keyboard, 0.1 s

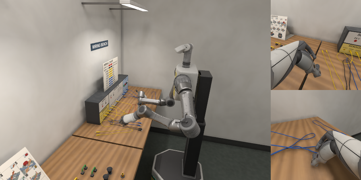R 89 926 1966, -36 80 48, 80 0 61, 8, tips 17 33 122, 18 68 124, 7 47 80, -11 44 71. L -68 749 1169, -21 80 56, 94 0 35, 12, tips 16 -31 122, 18 -71 123, 7 -47 80, -11 -43 71. Base. Camera 932, 1 37 93, 100 -2 0

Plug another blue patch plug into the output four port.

R> x5 thumb 0 2 0 index 1 -2 0
